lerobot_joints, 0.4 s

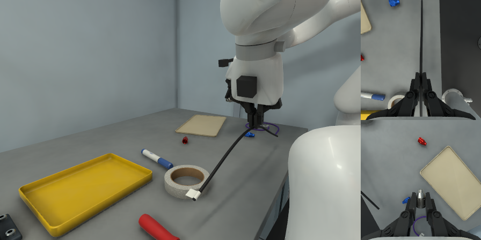R joints -11 -28 34 137 37 55 -65, 414 -94 1013, 17 34 -93, 93 -36 4, 18. L joints 49 -59 -9 161 6 62 -49, 239 128 996, 5 -35 -94, -100 -2 -5, 5. Camera 69 588 1115, 64 -72 -26, -75 -66 0
{"right_j1.pos": -10.8, "right_j2.pos": -28.2, "right_j3.pos": 34.0, "right_j4.pos": 136.7, "right_j5.pos": 37.2, "right_j6.pos": 55.1, "right_j7.pos": -65.3, "right_grip.pos": 20, "left_j1.pos": 48.6, "left_j2.pos": -59.0, "left_j3.pos": -8.8, "left_j4.pos": 160.7, "left_j5.pos": 6.0, "left_j6.pos": 62.0, "left_j7.pos": -48.7, "left_grip.pos": 6}

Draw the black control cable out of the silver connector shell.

{"right_j1.pos": -19.2, "right_j2.pos": -7.5, "right_j3.pos": 42.5, "right_j4.pos": 130.5, "right_j5.pos": 25.9, "right_j6.pos": 38.0, "right_j7.pos": -50.8, "right_grip.pos": 0, "left_j1.pos": 52.6, "left_j2.pos": -49.0, "left_j3.pos": -6.4, "left_j4.pos": 166.7, "left_j5.pos": 9.7, "left_j6.pos": 44.9, "left_j7.pos": -47.8, "left_grip.pos": 0}
